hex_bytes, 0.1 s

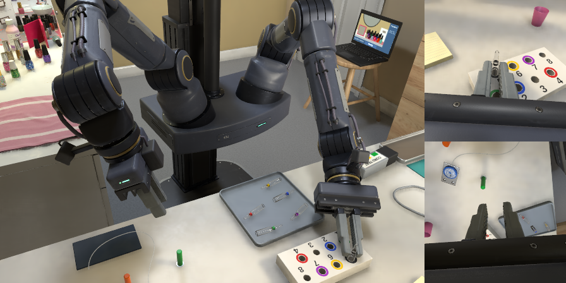R -87 425 430, 34 94 3, -8 0 100, 22. L 253 517 411, -9 36 -93, -100 0 10, 10. Camera 558, 0 57 82, 100 -1 0

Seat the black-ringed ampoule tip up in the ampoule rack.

800800800800800800CD67F98027F7801819801C5D
